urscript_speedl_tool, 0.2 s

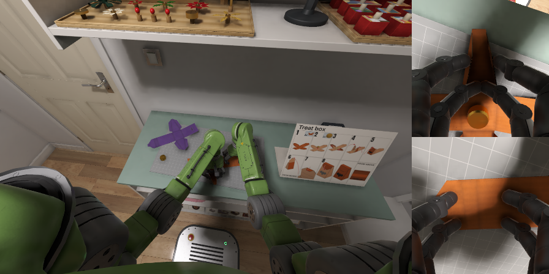R 155 758 398, 0 100 0, -99 0 -12, 49, tips 18 -33 146, 18 32 147, -18 33 146, -18 -32 147. L 37 741 302, 2 98 -18, -99 0 -13, 23, tips 18 21 144, 18 -19 145, -18 -4 146, -18 6 146. Base. Camera 1579, 0 81 59, 100 0 0

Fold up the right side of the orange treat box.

speedl(in_tool([0.000, 0.000, 0.000, 0.00, 0.00, 0.00]), a=5) # right
rq_move(151) # right
set_thumb([0.000, 0.000, 0.000]) # right
set_index([0.000, 0.000, 0.000]) # right
set_middle([0.000, 0.000, 0.000]) # right
set_ring([0.000, -0.005, 0.004]) # right
speedl(in_tool([0.003, 0.000, 0.002, 0.02, -0.45, -0.01]), a=5) # left
rq_move(240) # left
set_thumb([0.000, -0.009, -0.002]) # left
set_index([0.000, 0.006, -0.002]) # left
set_middle([0.000, 0.007, -0.001]) # left
set_ring([0.000, -0.013, -0.002]) # left
set_base([0.000, 0.000, 0.00])
